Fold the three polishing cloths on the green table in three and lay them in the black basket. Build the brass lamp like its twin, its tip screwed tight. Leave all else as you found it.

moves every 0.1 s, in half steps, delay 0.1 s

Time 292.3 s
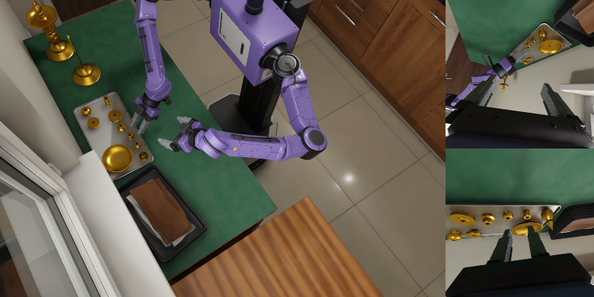C566 R436814408456577454573500431034e448734509 L472770387434558547442500418093e589758372

R498538465
R492536477
R488534484
R487534486
R489534487
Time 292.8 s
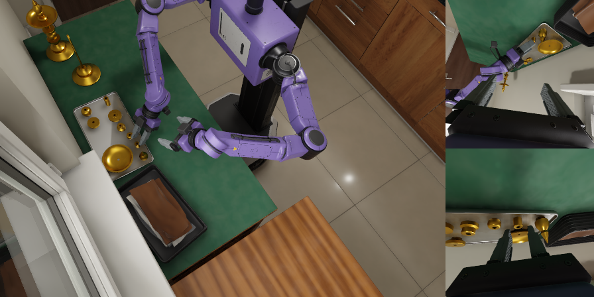C566 R435822401459577451576500435034e450743503 L472770387434558547442500418093e589758372

R488532489
R489526492
R489518494
R495510497
hold
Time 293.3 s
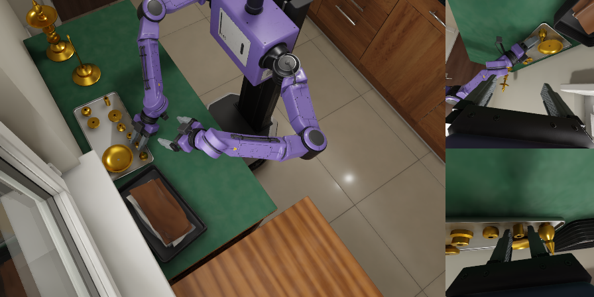C566 R433829398459577451576500435034e451748500 L472770387434558547442500418093e590758372

hold
hold
R500498500500500500476
hold
hold
hold
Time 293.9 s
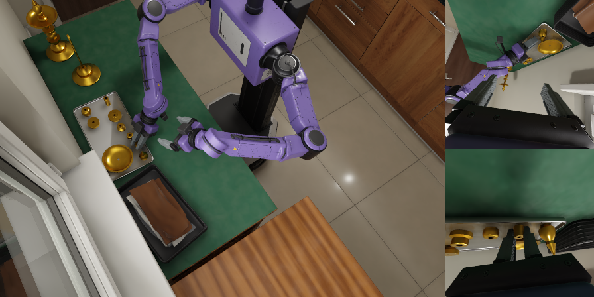C566 R433829398459577451576500435020e451749500 L472770387434558547442500418093e590758372

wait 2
R502490501
R501476503
R501458503499500502500
R500448504
R500440504
R497434510500502500500
